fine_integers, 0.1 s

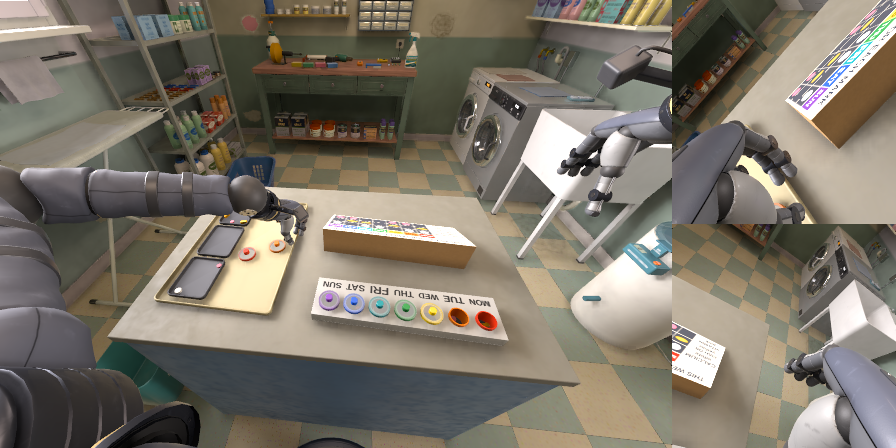R 567 -222 339, 0 0 -100, 100 0 0, 96, tips 15 -12 123, 21 106 124, 4 106 125, -13 107 122, -28 104 102. L 527 290 93, 0 0 -100, -100 5 0, 24, tips 15 -27 124, 24 -67 126, 7 -66 125, -10 -40 66, -21 -39 60. Base. Head 20 42. Camera 129 28 556, 70 25 -67, 34 -94 0
56748,-22169,33942,-22200,-22213,3,9600,1494,-1204,12306,2111,10565,12424,395,10633,12532,-1255,10668,12163,-2815,10436,10223,52736,28986,9320,21626,-22765,64,2424,1486,-2698,12429,2382,-6663,12580,658,-6581,12484,-991,-4037,6600,-2119,-3885,5973,0,0,0,3475,7361

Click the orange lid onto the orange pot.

56759,-22169,33922,-22205,-22214,10,9600,1492,-1200,12307,2113,10562,12425,393,10631,12533,-1256,10666,12164,-2816,10434,10224,53701,33895,8855,21713,-22682,67,2440,1477,-2640,12429,2388,-6581,12583,661,-6588,12481,-994,-4043,6563,-2089,-3877,5975,13,0,1,3468,7361
